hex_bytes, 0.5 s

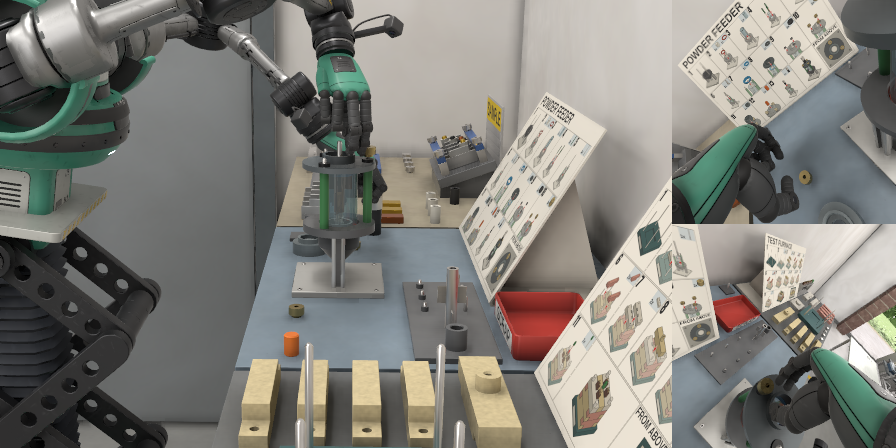R 27 252 1396, -1 100 1, 23 1 -97, 24, tips 16 26 124, 24 65 125, 6 65 125, -10 40 66, -22 39 60. L 34 397 1584, 1 100 1, -100 1 2, 13, tips 17 -27 107, 18 -67 107, 6 -44 74, -10 -40 66, -22 -39 60. Base. Camera 475, 0 26 97, 100 -1 0

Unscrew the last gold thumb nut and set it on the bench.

9C48578117FE8097E2C5B8017FD804800800800800800800800800800800800800800800800800800800DBC8008008008008008008008008008008008008008008007FF7FE7FD
